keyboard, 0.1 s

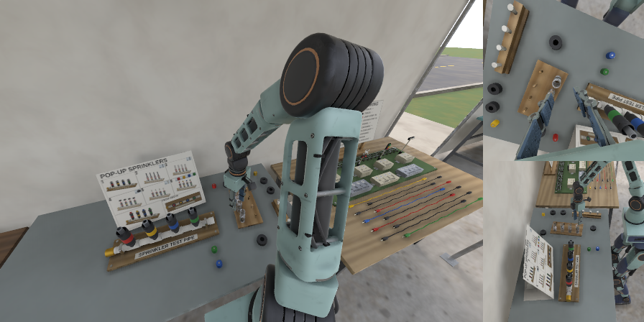R -17 581 444, -1 100 1, -57 0 -82, 49. Base. Camera 754, 0 62 78, 100 0 0

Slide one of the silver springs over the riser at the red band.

> d7 f12 w1
